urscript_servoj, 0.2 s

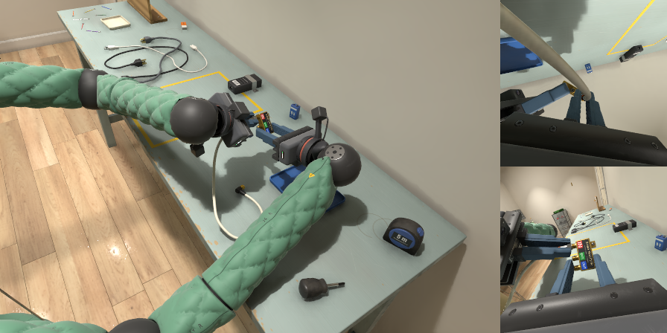R joints 53 9 -25 66 -74 92 -62, 918 35 123, -30 93 -19, 95 29 -10, 37. L joints 64 21 -64 104 2 -111 45, 882 57 150, 76 45 -48, -20 85 48, 10. Torso joints 563. Camera 602 -549 631, 31 66 -69, 92 -39 4
servoj([0.9237, 0.1503, -0.4376, 1.1460, -1.2937, 1.6041, -1.0886]) # right
rq_move(169) # right
servoj([1.1173, 0.3721, -1.1192, 1.8090, 0.0398, -1.9296, 0.7874]) # left
rq_move(231) # left
set_torso([0.563])

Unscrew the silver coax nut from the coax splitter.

rq_move(255) # right
servoj([0.9934, 0.3740, -0.9469, 1.8749, 0.0484, -1.7896, 1.0523]) # left
rq_move(237) # left
